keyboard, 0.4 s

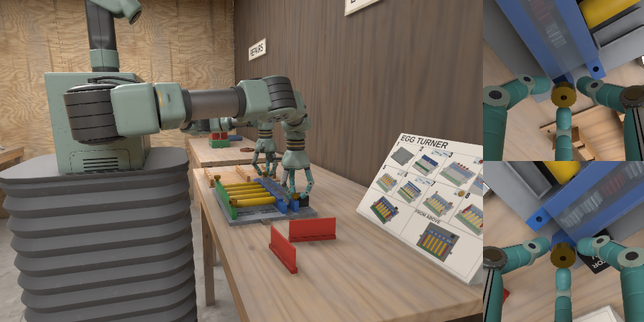R 172 316 951, 0 100 0, 83 0 56, 34, tips 0 -25 147, 21 13 146, -21 12 146. L 98 317 1252, 0 100 0, -97 0 -25, 34, tips 0 25 147, 22 -12 147, -22 -12 146. Base. Camera 387, 0 21 98, 100 2 0

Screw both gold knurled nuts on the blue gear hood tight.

R> s1 e2 x12 thumb 0 9 0 index -6 -3 0 middle 6 -3 1 L> e2 x14 thumb 0 -8 0 index -7 4 0 middle 6 3 0
